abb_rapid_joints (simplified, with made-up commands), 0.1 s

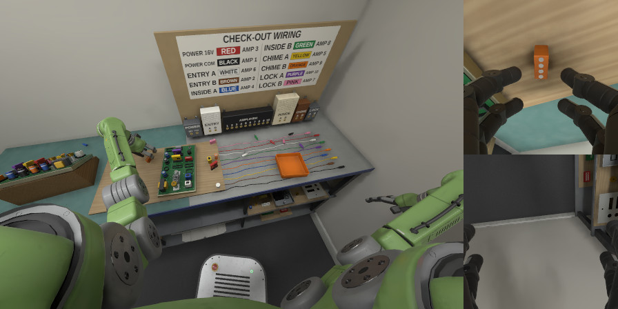R joints 56 -16 90 40 63 -152 -4, 319 -542 126, 0 0 -100, 98 20 0, 126, tips 18 -74 147, 18 74 147, -18 74 147, -18 -74 147. L joints 36 25 42 36 47 -110 -99, 590 508 55, 27 -5 -96, 16 99 0, 38, tips 18 27 146, 18 -27 147, -18 -27 146, -18 27 146. Torso joints 733. Base. Camera 108 6 713, 61 5 -79, 9 -100 0
T_ROB_R: MoveAbsJ [55.6,-16.1,90.4,39.9,63.3,-151.5,-4.2], v10, fine, tool0;
T_ROB_R: g_MoveTo 126.1;
T_ROB_R: Set_thumb [18.4,-73.8,146.7];
T_ROB_R: Set_index [18.4,73.7,146.7];
T_ROB_R: Set_middle [-18.4,73.7,146.7];
T_ROB_R: Set_ring [-18.4,-73.7,146.7];
T_ROB_L: MoveAbsJ [36.3,24.5,41.5,35.7,47.0,-109.8,-98.6], v10, fine, tool0;
T_ROB_L: g_MoveTo 38.3;
T_ROB_L: Set_thumb [18.4,27.1,146.4];
T_ROB_L: Set_index [18.4,-27.3,146.6];
T_ROB_L: Set_middle [-18.4,-26.6,146.1];
T_ROB_L: Set_ring [-18.4,27.1,146.5];
Set_torso [732.6];
Set_base [0.0,0.0,0.0];

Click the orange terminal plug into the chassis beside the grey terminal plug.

T_ROB_R: MoveAbsJ [55.6,-16.1,90.4,39.9,63.2,-151.5,-4.2], v10, fine, tool0;
T_ROB_R: Set_middle [-18.4,73.6,146.7];
T_ROB_L: MoveAbsJ [36.1,23.9,40.4,36.4,45.7,-107.6,-99.5], v80, fine, tool0;
T_ROB_L: g_MoveTo 21.9;
T_ROB_L: Set_thumb [18.4,16.9,146.4];
T_ROB_L: Set_index [18.4,-17.1,146.5];
T_ROB_L: Set_middle [-18.4,-17.5,146.1];
T_ROB_L: Set_ring [-18.4,17.1,146.4];
Set_base [-0.1,0.2,0.0];
